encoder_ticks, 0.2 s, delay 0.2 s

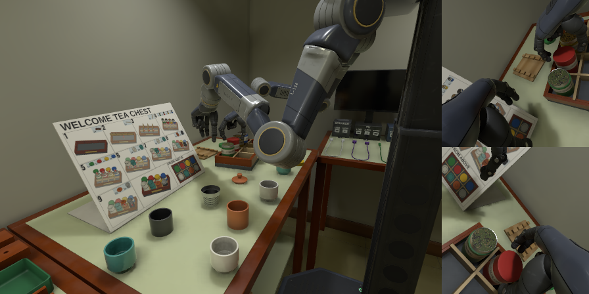R joints 42 38 -83 98 22 -67 26, 493 -67 102, 0 0 -100, 92 38 0, 62, tips 16 8 124, 24 85 126, 6 85 125, -10 41 60, -21 39 55. L joints 44 31 -60 102 35 -79 -7, 493 122 154, 0 0 -100, -83 56 0, 67, tips 15 -6 125, 24 -87 125, 6 -88 126, -10 -41 66, -21 -39 59. Torso joints 676. Base. Camera 41 809 368, 48 -82 -30, -87 -50 -3
2526,2477,1108,3166,2298,1283,2348,62,16,8,124,24,85,126,6,85,125,-10,41,60,-21,39,55,2544,2403,1370,3214,2444,1146,1965,67,15,-6,125,24,-87,125,6,-88,126,-10,-41,66,-21,-39,59,676,0,0,2048

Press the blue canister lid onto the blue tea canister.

2493,2540,1173,3217,2376,1203,2330,67,15,6,124,24,88,126,6,88,125,-10,40,65,-21,39,59,2543,2403,1370,3213,2444,1146,1965,67,15,-6,125,24,-87,125,6,-88,126,-10,-40,65,-21,-39,58,676,0,0,2048
